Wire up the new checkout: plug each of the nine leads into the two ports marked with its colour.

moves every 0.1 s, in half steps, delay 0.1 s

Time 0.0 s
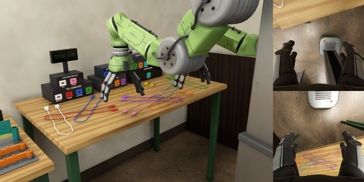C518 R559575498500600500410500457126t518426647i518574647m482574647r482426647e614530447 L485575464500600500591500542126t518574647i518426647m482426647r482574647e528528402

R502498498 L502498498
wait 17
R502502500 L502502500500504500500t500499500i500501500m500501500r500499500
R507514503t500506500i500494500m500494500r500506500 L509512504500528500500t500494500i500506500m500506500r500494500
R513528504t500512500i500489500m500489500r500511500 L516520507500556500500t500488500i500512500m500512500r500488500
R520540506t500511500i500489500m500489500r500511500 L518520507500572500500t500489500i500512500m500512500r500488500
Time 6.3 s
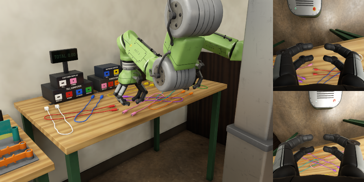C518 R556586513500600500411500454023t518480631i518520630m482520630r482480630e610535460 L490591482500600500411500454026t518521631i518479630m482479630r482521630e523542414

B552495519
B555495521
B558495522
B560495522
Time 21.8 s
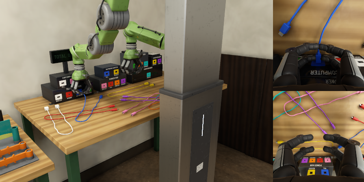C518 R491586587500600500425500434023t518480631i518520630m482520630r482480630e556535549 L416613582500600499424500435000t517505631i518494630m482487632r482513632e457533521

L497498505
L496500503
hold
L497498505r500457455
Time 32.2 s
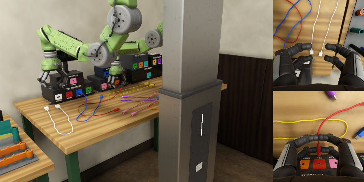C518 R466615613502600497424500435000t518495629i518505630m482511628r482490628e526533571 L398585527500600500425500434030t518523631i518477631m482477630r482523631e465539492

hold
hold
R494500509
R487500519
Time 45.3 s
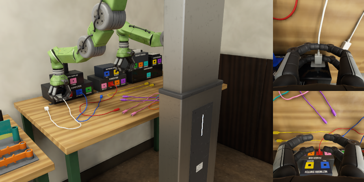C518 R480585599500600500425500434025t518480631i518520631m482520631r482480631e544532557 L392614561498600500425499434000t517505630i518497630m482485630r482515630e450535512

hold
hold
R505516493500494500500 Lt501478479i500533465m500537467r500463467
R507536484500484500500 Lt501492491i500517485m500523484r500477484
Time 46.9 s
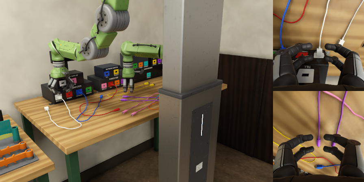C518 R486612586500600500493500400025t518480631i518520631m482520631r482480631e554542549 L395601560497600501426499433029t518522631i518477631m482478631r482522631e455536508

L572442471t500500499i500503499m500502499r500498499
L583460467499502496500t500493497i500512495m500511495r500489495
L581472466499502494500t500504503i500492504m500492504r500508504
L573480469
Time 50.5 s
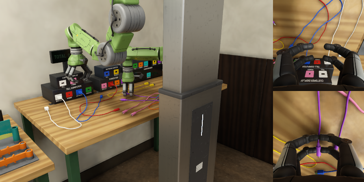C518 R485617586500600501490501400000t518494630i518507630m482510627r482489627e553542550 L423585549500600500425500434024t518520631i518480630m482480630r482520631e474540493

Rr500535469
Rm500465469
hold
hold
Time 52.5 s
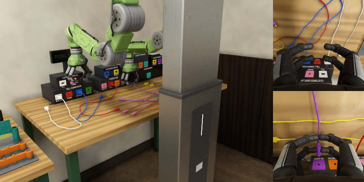C518 R487615631502600497424500435000t518494630i518507631m482510627r482489627e535535575 L423585549500600500425500434024t518520631i518480630m482480630r482520631e474540493

hold
R500498498
hold
R496500503
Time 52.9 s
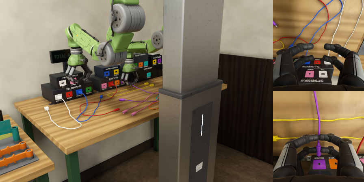C518 R486615631502600498424500435000t518494630i518507631m482510627r482489627e534535575 L423585549500600500425500434024t518520631i518480630m482480630r482520631e474540493

R490500512
R485498519
R485498519
R489498515
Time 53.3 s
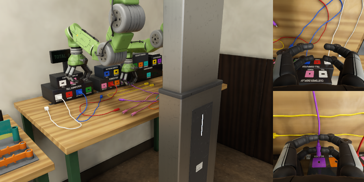C518 R484615633501600498424500435000t518494630i518507631m482510627r482489627e532534578 L423585549500600500425500434024t518520631i518480630m482480630r482520631e474540493

R490498510
R493498505
R496496503
R497494505
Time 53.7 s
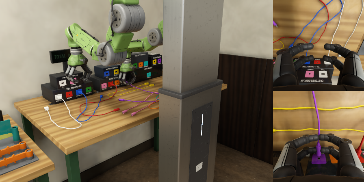C518 R482616636502600498424500435000t518494630i518507631m482510627r482489627e529532581 L423585549500600500425500434024t518520631i518480630m482480630r482520631e474540493

R495492505
R495490505
R493492507
R492492510
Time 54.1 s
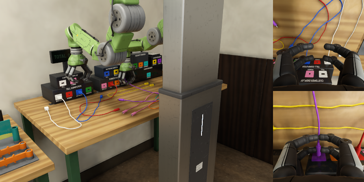C518 R481615637502600498424500435000t518494630i518507631m482510628r482489628e529531582 L423585549500600500425500434024t518520631i518480630m482480630r482520631e474540493

hold
hold
R488490513r500535468
R487490515
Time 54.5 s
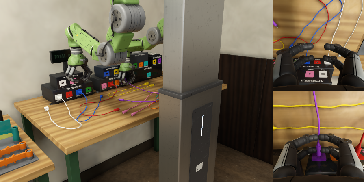C518 R481615637502600498425500434000t518494630i518507631m482510628r482489628e528531582 L423585549500600500425500434024t518520631i518480630m482480630r482520631e474540493

R483488518
R485488517t500526475
R483486518
R487488515m500465467
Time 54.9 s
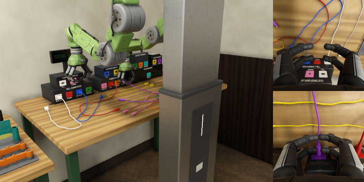C518 R480615639502600497425500434000t518494630i518507631m482510628r482489628e526530584 L423585549500600500425500434024t518520631i518480630m482480630r482520631e473540493

R487488515
hold
R493492507
R498494500
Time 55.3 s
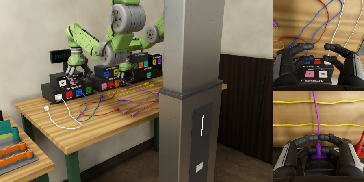C518 R480615639502600497425500434000t518494630i518507630m482510628r482489628e526529585 L423585549500600500425500434024t518520631i518480630m482480630r482520631e473540494

R500494500
hold
hold
Ri500462459m500465468r500535468 L524508489500508500500
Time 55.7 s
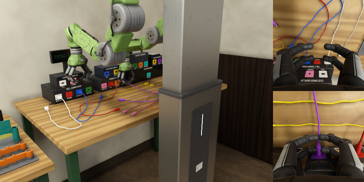C518 R480615638502600498424500434000t518494630i518507630m482510628r482489628e527530583 L423585549500600500425500434024t518520631i518480630m482480630r482520631e473540494

Rt500518484i500470473m500472479r500528479 L545518481500520500500
Rt500501495i500492491m500491495r500509495 L560530474500544500500
Rt500488500i500511499m500507502r500493502 L568536472502566500500
Rt500486501i500515500m500510502r500490502 L568540472500578500500
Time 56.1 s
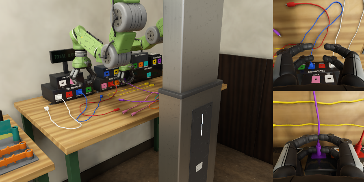C518 R480614638502600498424500434000t518493630i518507631m482511629r482489629e527530583 L431589546500600500415500447024t518520631i518480630m482480630r482520631e479542488

R500494500t500486502i500517502m500511501r500490501 L564538473500580500500
R503480495t500494501i500508502m500507501r500494501 L560538476500582498500
R506458489t500499500i500502500m500502500r500499500 L560540474500582498500
R508434480t500502500i500499500m500499500 L560540474500582500500
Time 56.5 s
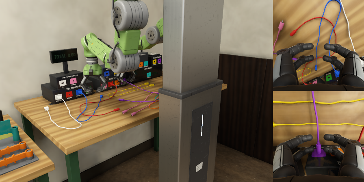C518 R480612639501600498424500435027t518478630i518521630m482521630r482479630e528530583 L445598541500600500400500504024t518520631i518480630m482480630r482520631e487545477

R509418472 L562540473500580500500
R510416457i500499500 L564540473500576500500
R515424442e526504458 L564540473502566500500
R520442427500500500500e534510446 L554534475502544498500
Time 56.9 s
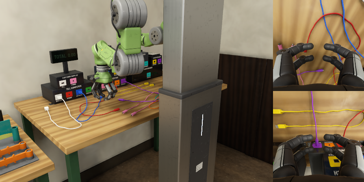C518 R481597633501600499424500435025t518480630i518521630m482520630r482480630e532530576 L458606536499600499419500559024t518520631i518480630m482480630r482520631e491545466

R522458416e541512439 L541524482500524498500
R522472416500500500500 L522512489
R522482424500498500500
R518490439
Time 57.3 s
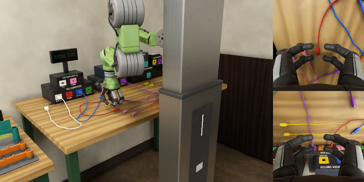C518 R486587617500600500424500435024t518480630i518520630m482520630r482480630e541533564 L466612532500600499434500575024t518520631i518480630m482480630r482520631e492544459

R514496456
R507500476
R502500491
hold
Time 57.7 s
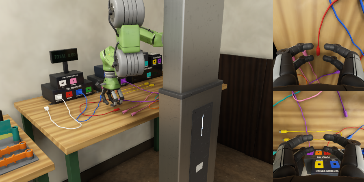C518 R489585607500600500425500434024t518480630i518520630m482520630r482480630e546533557 L466612532500600500434501575024t518520631i518480630m482480630r482520631e492544460

hold
L504518499
L506536499t500497500i500502500m500502500r500497500
L504542499t500496499i500504499m500504499r500495498
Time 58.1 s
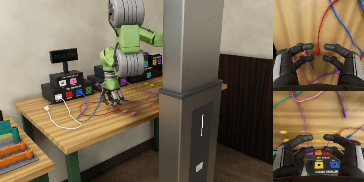C518 R488585607500600500425500434024t518480630i518520630m482520630r482480630e546533557 L467614532500600500434501575024t518520631i518480630m482480630r482520631e492544460

L502538500t500489495i500515493m500515493r500485492
L502528500t500499499i500502499m500502499r500498499
L502518498t500494497i500510495m500510495r500490495
Lt500505503i500494504m500494505r500506505
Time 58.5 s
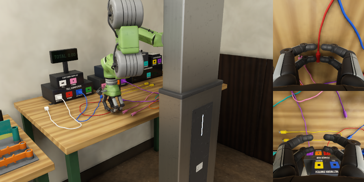C518 R489585607500600500425500434024t518480630i518520630m482520630r482480630e546533557 L467621532500600500434501575007t518512628i518489627m482488626r482511626e491545461

L502504498r500507504
Lt500501503i500498504m500495504r500505504
Lt500495501i500503501m500498501r500502501
Li500504501m500499501
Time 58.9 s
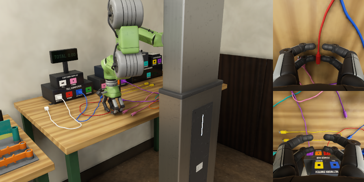C518 R489585607500600500425500434024t518480630i518520630m482520630r482480630e546533557 L467623532500600500434500575014t518515630i518485630m482484630r482516630e491545461

Lt500495501i500504501
Lt500497501i500504501
Lt500497500i500505500
Lt500497500i500505500
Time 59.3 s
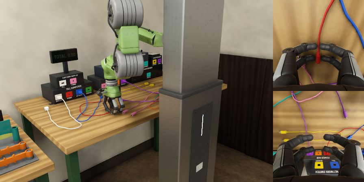C518 R489585607500600500425500434024t518480630i518520630m482520630r482480630e546533557 L467622532500600500434500575003t518509630i518490630m482484630r482516630e491545461

Lt500497500i500505500
Lt500497500i500505500
Lt500496500i500506500
Lt500491493i500517489m500517491r500484491
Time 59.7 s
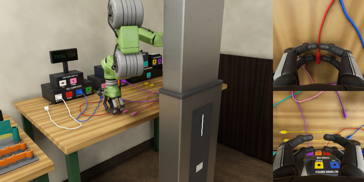C518 R489585607500600500425500434024t518480630i518520630m482520630r482480630e546533557 L467622532500600499434500575000t518508631i518492631m482484631r482516630e491545461

Lt500481483i500530473m500531476r500470477
Lt500474473i500537457m500537464r500464465
L500498500502500500500t500475475i500535461m500534467r500466468
L500488500t500476478i500534464m500534469
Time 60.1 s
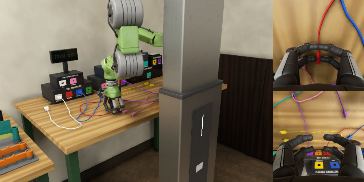C518 R489585607500600500425500434024t518480630i518520630m482520630r482480630e546533557 L467623532500600499434501575000t518504628i518496628m482489627r482512627e491545461

L502478500r500465469
L502472498t499476478i500536463m500534469
L502468500i500536462
L502468500m500535468r500465468
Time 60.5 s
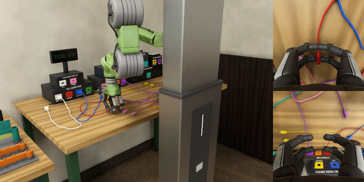C518 R489585607500600500425500434024t518480630i518520630m482520630r482480630e546533557 L467619532500600500434500575000t519504628i518495629m482489627r482511627e491544460

L502480498
hold
hold
hold
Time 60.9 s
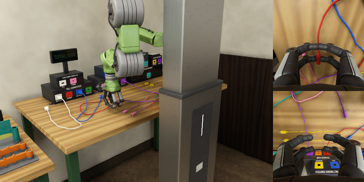C518 R489585607500600500425500434024t518480630i518520630m482520630r482480630e546533557 L467615532500600500434500575000t519504629i518495629m482489628r482511628e492544459

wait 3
L485488507500496500500
L467476517500488500500
L447470529500468500500
L430474538498448500500
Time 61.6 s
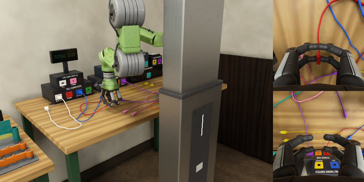C518 R489585607500600500425500434024t518480630i518520630m482520630r482480630e546533557 L464612534500600500431500572000t519504629i518495629m482489628r482511628e492544462

L421482544498434500500
L419490545500426502500
L419494543500424502500e464510566
L420498540500424502500
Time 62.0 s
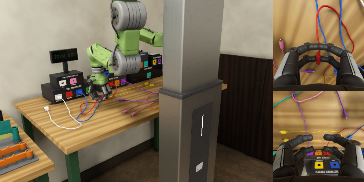C518 R489585607500600500425500434024t518480630i518520630m482520630r482480630e546533557 L447609542501600500406501534000t519504629i518495629m482489628r482511628e487546477

L423502542500424502500
L423504544500424502500
L423508546500426502500
L424512548500428502500
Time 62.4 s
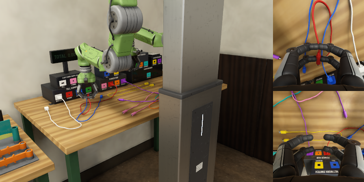C518 R489585607500600500425500434024t518480630i518520630m482520630r482480630e546533557 L430609552500600500402500478000t519504629i518495629m482489628r482511628e477546491

L431516544500440502500
L441518540500456502500
L458514533500474502500
L472510522
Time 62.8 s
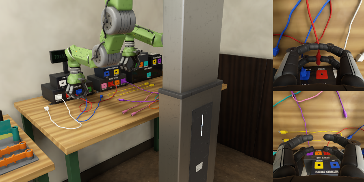C518 R488586607500600500425500434024t518480630i518520630m482520630r482480630e546533557 L415613561500600499421500438000t519504629i518495629m482489628r482511628e465542504

L486504511
L496500503
hold
hold
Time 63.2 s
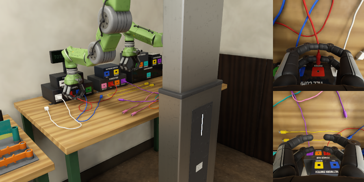C518 R488585607500600500425500434024t518480630i518520630m482520630r482480630e546533557 L410615565500600499424500435000t519504629i518495629m482489628r482511628e461541508

hold
hold
Re500492500 L493498507e488482513
L487496517502498500500
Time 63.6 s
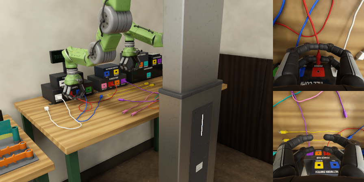C518 R488585607500600500425500434024t518480630i518520630m482520630r482480630e546533557 L410615565500600500424500435000t519504629i518495629m482489628r482511628e461541507

L485494519
L489498515500500500500
L490498512
L493498507
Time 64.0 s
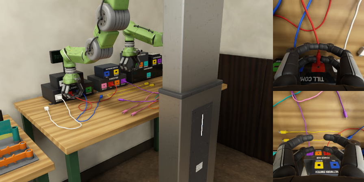C518 R488585607500600500425500434024t518480630i518520630m482520630r482480630e546532557 L407614569500600500424500435000t519504629i518495629m482489628r482511628e458537511

L495498505
L497498505
L497496505
L495494507
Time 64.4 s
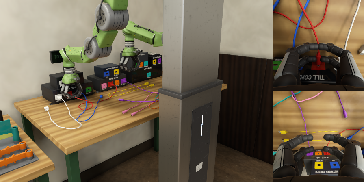C518 R489585607500600500425500434024t518480630i518520630m482520630r482480630e547532557 L406614570500600500424500435000t519504629i518495629m482489628r482511628e456536513

L493494507
L492494510
L490494512m500535467
L489492515r500465467
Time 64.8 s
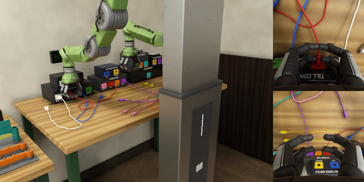C518 R489585607500600500425500434024t518480630i518520630m482520630r482480630e546532557 L405614571500600499424500435000t519504629i518495629m482490628r482511628e455535515

L489490515
L487490517
L487490517m500535466
L487490517
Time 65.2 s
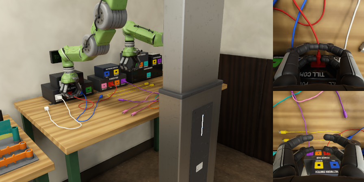C518 R489585607500600500425500434024t518480630i518520630m482520630r482480630e546532557 L404614572501600499424500435000t519504629i518495629m482489628r482511628e454534516

hold
hold
L494492509
L498494502
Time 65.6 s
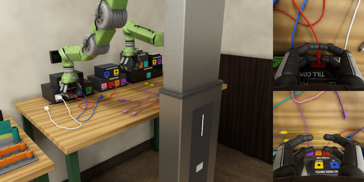C518 R489585606500600500425500434024t518480630i518520630m482520630r482480630e546532557 L404614572500600499424500435000t519504629i518495629m482490628r482511628e453533517

L500496500
hold
hold
Li500536462m500535467
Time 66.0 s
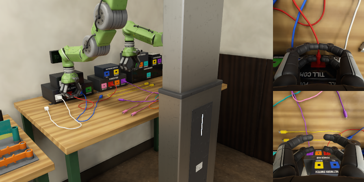C518 R488586607500600500425500434024t518480630i518520630m482520630r482480630e546532557 L404614572500600500424500435000t519504629i518495629m482490628r482511628e454534515

Lt499483485i500528475m500528478r500472478
Lt500501496i500506493m500509494r500491494
Lt500514502i500487501m500493502r500507502
Lt500515502i500483502m500490502r500510502
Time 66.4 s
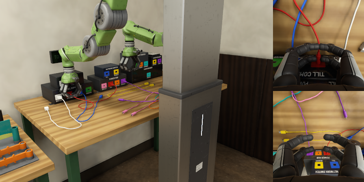C518 R489585607500600500425500434024t518480630i518520630m482520630r482480630e546532557 L404614572500600500424500435000t519507628i518496628m482489629r482511628e454534515

Lt500515502i500481503m500489502r500511503
Lt500506501i500490502m500493502r500507502
Lt500501500i500498500m500498500r500502500
Lt500498500m500501500r500499500
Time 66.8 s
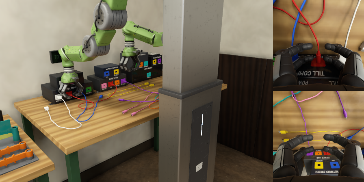C518 R488586607500600500425500434024t518480630i518520630m482520630r482480630e546532557 L404614572500600500424500435028t519522631i518478631m482479631r482522631e454534516

Li500502500
L502498500
hold
L502496498
